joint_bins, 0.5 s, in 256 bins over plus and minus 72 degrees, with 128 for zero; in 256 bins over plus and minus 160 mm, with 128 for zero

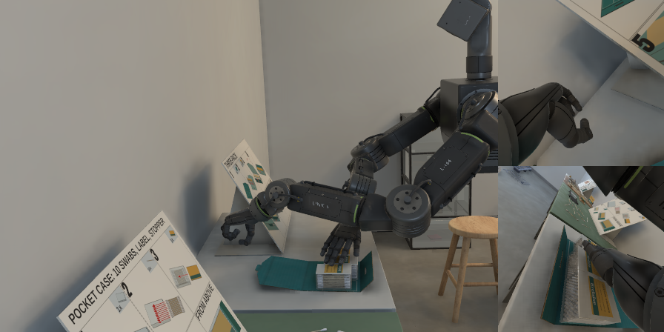R joints 60 -5 -92 82 40 -45 29, 405 250 18, 6 13 -99, 38 92 14, 26, tips 47 87 62, 22 122 80, 2 129 85, -15 122 82, -34 103 71. L joints 44 32 -34 74 38 -47 8, 694 247 71, 27 -6 -96, -94 20 -28, 8, tips 15 -25 91, 15 -54 92, 5 -36 62, -8 -33 55, -18 -33 50. Torso joints 701. Base. Camera 400 1532 532, 18 -96 -19, -98 -17 -7

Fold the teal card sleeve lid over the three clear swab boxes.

128 128 128 128 128 128 128 33 128 128 128 128 128 128 130 127 129 128 128 128 128 128 128 139 128 121 117 140 101 114 24 128 128 128 128 128 128 128 128 128 128 128 128 128 128 128 128 128 128 128
